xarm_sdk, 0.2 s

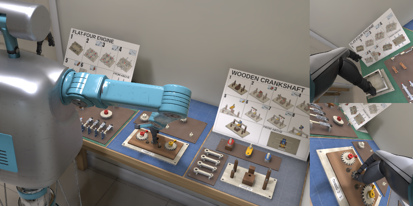R 319 -415 39, 0 0 -100, 97 25 0, 2, tips 16 33 124, 16 56 125, 6 44 66. L 441 135 316, 0 0 -100, -100 0 0, 96, tips 15 12 123, 21 -106 124, 4 -106 125. Base. Camera -837 -711 1067, 79 21 -58, 27 -96 3
right.set_servo_cartesian([319.2, -414.9, 39.3, 179.9, 0.1, 104.7])
right.set_gripper_position(14)
right.move_thumb(16.1, 33.2, 124.3)
right.move_index(16.1, 55.6, 125.3)
right.move_middle(6.4, 43.9, 66.2)
left.set_servo_cartesian([441.0, 135.3, 316.5, -180.0, 0.0, -90.0])
left.set_gripper_position(850)
left.move_thumb(15.2, 12.0, 123.1)
left.move_index(21.2, -105.7, 124.2)
left.move_middle(4.1, -106.2, 125.3)
base.move(0.0, 0.0, 0.0)

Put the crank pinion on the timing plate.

right.set_servo_cartesian([319.2, -414.9, 38.3, 179.9, 0.1, 104.6])
right.set_gripper_position(8)
right.move_thumb(16.1, 32.2, 124.3)
right.move_index(16.1, 56.6, 125.3)
right.move_middle(6.3, 43.8, 66.7)
left.set_servo_cartesian([441.0, 135.2, 316.5, -180.0, 0.0, -90.0])
base.move(0.0, -0.3, 0.0)
